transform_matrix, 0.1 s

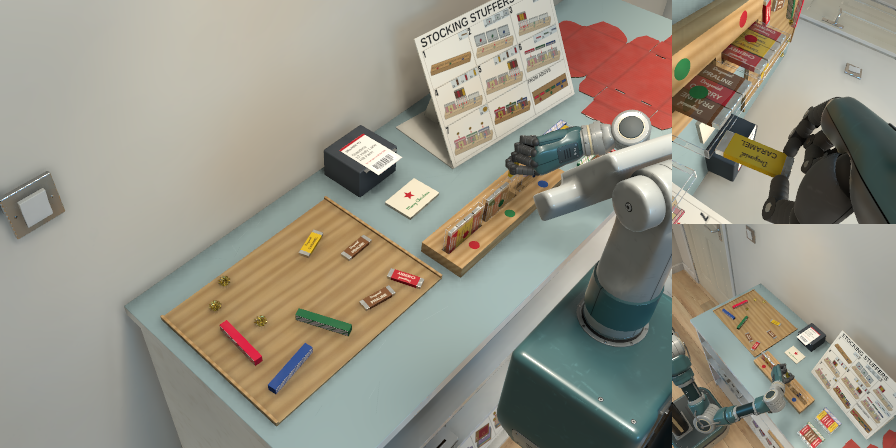R 455 -459 152, 93 -2 -37, 0 100 -4, 9, tips 18 30 106, 18 64 108, 7 44 65, -10 42 57, -22 41 52. Base. Camera -89 588 1149, 48 -49 -73, -72 -69 -2
matrix: -0.367 0.004 0.930 0.455 -0.040 0.999 -0.020 -0.459 -0.929 -0.045 -0.367 0.152; gripper: 0.009; thumb: 0.018 0.030 0.106; index: 0.018 0.064 0.108; middle: 0.007 0.044 0.065; ring: -0.010 0.042 0.057; little: -0.022 0.041 0.052
base: 0.000 0.000 0.000

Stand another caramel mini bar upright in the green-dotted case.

matrix: -0.368 0.005 0.930 0.455 -0.040 0.999 -0.021 -0.463 -0.929 -0.045 -0.367 0.147; gripper: 0.007; thumb: 0.018 0.031 0.105; index: 0.019 0.060 0.106; little: -0.021 0.041 0.052
